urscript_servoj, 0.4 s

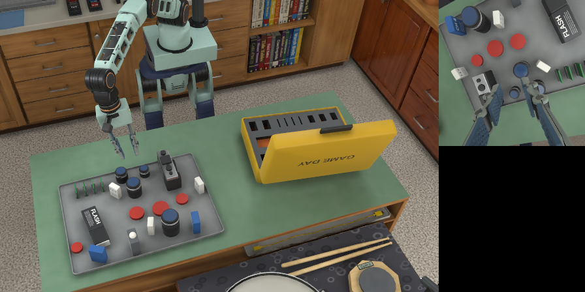R joints 33 49 -1 54 13 75 -32, 608 -310 1101, 14 14 -98, -7 -99 -15, 35. Torso joints 431. Base. Camera 1698 -393 2294, -63 23 -74, 32 95 2
servoj([0.5679, 0.8486, -0.0206, 0.9419, 0.2218, 1.3154, -0.5502])
rq_move(190)
set_torso([0.431])
set_base([0.000, 0.000, 0.0000])

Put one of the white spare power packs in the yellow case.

servoj([0.6190, 0.9230, 0.0297, 0.9091, 0.1692, 1.2741, -0.8633])
